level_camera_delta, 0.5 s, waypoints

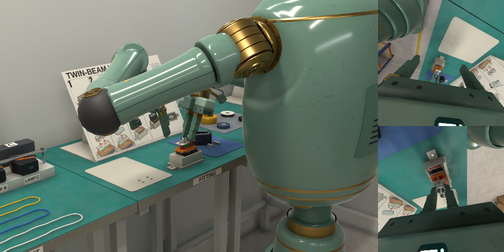R -2 515 1518, -26 94 -24, 67 0 -74, 21. L -106 435 1340, 19 93 30, -84 0 54, 99. Base. Camera 605, 0 31 95, 100 0 0

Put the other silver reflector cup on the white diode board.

R500501500500500500515 L500500500 B500500500
